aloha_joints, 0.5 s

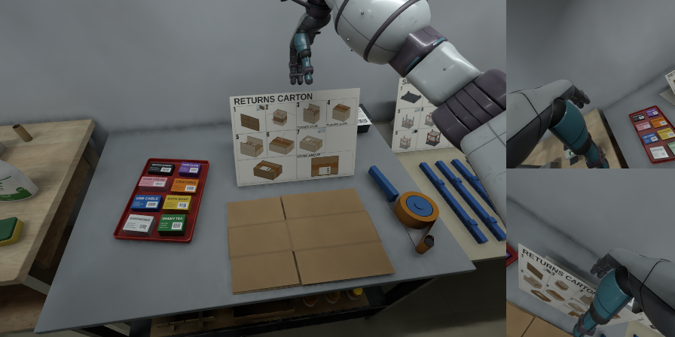R joints 94 32 -55 68 63 -102 28, 841 -244 377, -49 0 -87, 87 -1 -49, 113, tips 22 -9 153, 30 124 155, 6 125 154. L joints 100 65 -36 109 76 -106 33, 622 411 683, 0 0 -100, -100 0 0, 119, tips 21 14 152, 30 -130 154, 6 -130 154. Torso joints 507. Base. Head -8 49. Camera 174 -10 754, 66 -9 -75, -13 -99 0
[1.749, 1.134, -0.627, 1.896, 1.331, -1.842, 0.577, 1.00, 0.021, 0.014, 0.152, 0.030, -0.130, 0.154, 0.006, -0.130, 0.154, 1.636, 0.551, -0.967, 1.182, 1.101, -1.774, 0.483, 0.95, 0.022, -0.009, 0.153, 0.030, 0.124, 0.155, 0.006, 0.125, 0.154, 0.507, 0.000, 0.000, 0.000, -0.131, 0.847]

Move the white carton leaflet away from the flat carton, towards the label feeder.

[1.750, 1.132, -0.628, 1.893, 1.329, -1.842, 0.576, 1.00, 0.021, 0.014, 0.152, 0.030, -0.130, 0.154, 0.006, -0.130, 0.154, 1.631, 0.547, -0.967, 1.170, 1.095, -1.763, 0.483, 0.63, 0.022, 0.012, 0.153, 0.030, 0.104, 0.155, 0.006, 0.104, 0.154, 0.507, 0.000, 0.000, 0.000, -0.131, 0.847]
